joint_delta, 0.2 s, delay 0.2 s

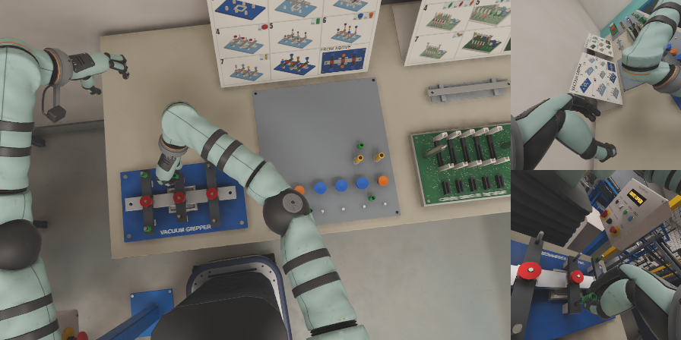R joints 79 10 -58 43 138 -107 -57, 488 54 94, 0 0 -100, -71 71 0, 6, tips 13 31 104, 20 50 105, 6 48 105. L joints 91 31 -43 36 118 -95 -11, 662 124 296, 0 0 -100, -49 87 0, 50, tips 13 -8 105, 20 -71 106, 5 -71 106. Torso joints 297. Base. Camera 308 -125 1042, 17 -2 -99, -15 -99 0

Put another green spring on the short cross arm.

R485481500466477513465494t501509497i499494499m500496498 L500500500499500500500500t500500500i500499500m500499500 B500500500
